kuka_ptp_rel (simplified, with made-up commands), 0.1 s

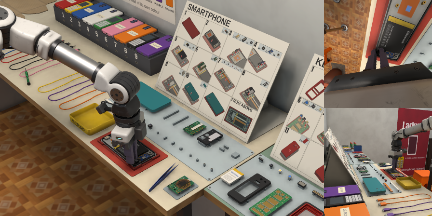R joints -37 104 106 121 87 69 -5, 632 -144 25, 2 0 -100, 97 24 2, 11. Torso joints 619. Camera -232 -897 949, 67 49 -56, 57 -82 -5

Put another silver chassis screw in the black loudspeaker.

PTP_REL {A1 0.06, A2 0.01, A3 0.01, A4 -0.03, A5 -0.01, A6 0.00, A7 -0.03}
GRIP(8.9)
